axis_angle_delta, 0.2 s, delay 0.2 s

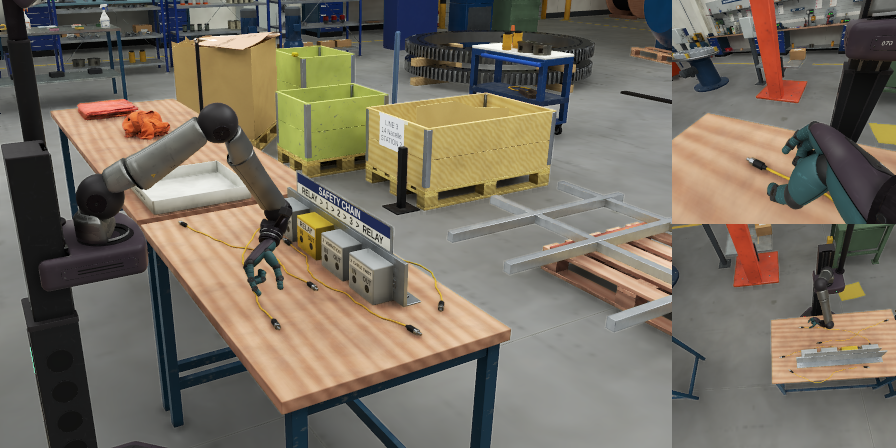R 429 -182 76, 6 -65 -75, -100 -7 -2, 31, tips 15 15 125, 15 78 125, 7 43 75, -10 40 66, -21 39 60. Base. Camera -187 -1751 915, 43 83 -37, 89 -46 0

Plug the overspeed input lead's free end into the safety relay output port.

position: -1.1 -2.8 -2.2; rotation: 0.02 0.02 -1.00 7.4; gripper: 3.1; thumb: 0.0 -0.1 0.0; middle: 0.0 0.0 -0.1; ring: 0.0 0.0 0.0; little: 0.0 0.0 0.0
base: 0.0 0.0 0.0
